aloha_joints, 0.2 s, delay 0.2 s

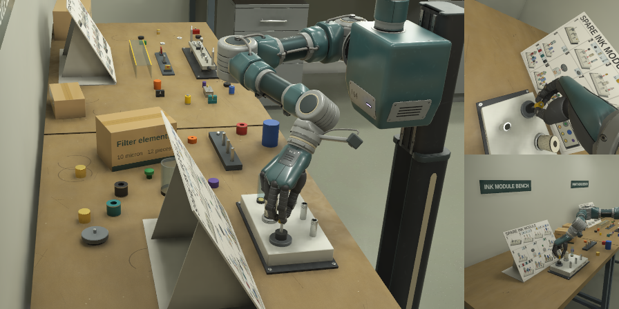R joints 88 -9 -94 98 -131 78 -104, 405 290 98, 5 -1 -100, 81 58 3, 8, tips 15 36 124, 23 58 125, 6 59 125, -10 43 56, -22 42 51. Torso joints 663. Base. Camera 891 1407 803, -28 -86 -43, -95 29 5
[1.529, -0.158, -1.635, 1.712, -2.289, 1.361, -1.813, 0.08, 0.015, 0.036, 0.124, 0.023, 0.058, 0.125, 0.006, 0.059, 0.125, -0.010, 0.043, 0.056, -0.022, 0.042, 0.051, 0.663, 0.000, 0.000, 0.000]

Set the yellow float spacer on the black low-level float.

[1.504, -0.159, -1.638, 1.709, -2.312, 1.364, -1.815, 0.00, 0.016, 0.046, 0.121, 0.023, 0.054, 0.124, 0.006, 0.053, 0.123, -0.010, 0.043, 0.056, -0.021, 0.042, 0.051, 0.661, 0.000, 0.000, 0.000]
